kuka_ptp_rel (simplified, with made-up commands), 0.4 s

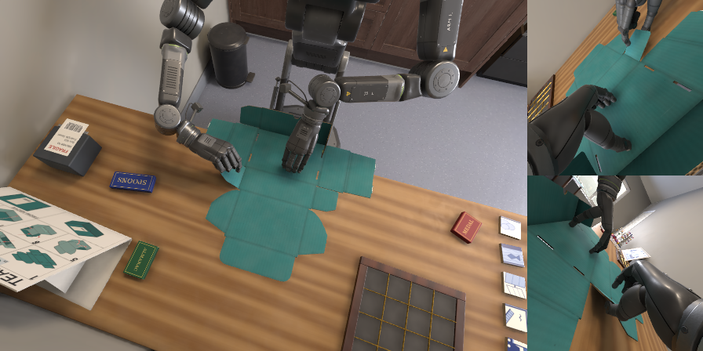R joints 44 30 -52 53 124 -59 -110, 542 -140 860, 28 45 -85, -2 89 46, 16, tips 16 24 124, 17 67 124, 6 43 72, -10 40 64, -21 39 58. L joints 37 23 -69 101 13 -74 58, 426 23 838, -3 0 -100, -98 21 3, 83, tips 15 3 125, 21 -95 126, 3 -95 124, -12 -96 122, -28 -97 106. Torso joints 391. Base. Camera 852 40 1590, -40 -10 -91, -28 96 1

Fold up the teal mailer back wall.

R: PTP_REL {A1 1.48, A2 1.47, A3 -3.00, A4 5.45, A5 -4.41, A6 4.23, A7 6.62}
R: GRIP(17.9)
R: SET_thumb({thumb_x -1.7, thumb_y -13.5, thumb_z 3.6})
R: SET_index({index_x -2.5, index_y 12.4, index_z 4.3})
R: SET_middle({middle_x 0.1, middle_y -1.0, middle_z 2.3})
R: SET_ring({ring_x 0.1, ring_y -0.1, ring_z 1.5})
R: SET_little({little_x -0.3, little_y 0.1, little_z 2.7})
L: GRIP(84.4)
L: SET_index({index_x 0.0, index_y -0.1, index_z -0.9})
L: SET_middle({middle_x 1.4, middle_y -2.0, middle_z 0.9})
